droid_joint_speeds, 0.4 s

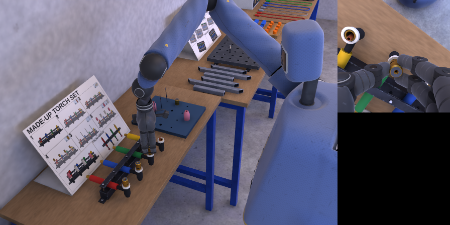R joints 124 11 -103 115 -68 28 71, 569 122 88, -2 2 -100, -58 82 3, 6, tips 0 -16 176, 15 14 178, -15 12 178. Torso joints 505. Base. Camera -79 963 998, 45 -68 -58, -86 -52 -5

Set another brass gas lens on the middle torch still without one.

[-0.11, 0.04, 0.14, 0.05, -0.14, -0.12, 1.79, 1.00, 0.000, 0.000, 0.000, 0.000, 0.000, 0.000, 0.000, 0.000, 0.000, 0.001, 0.000, 0.000, 0.000]
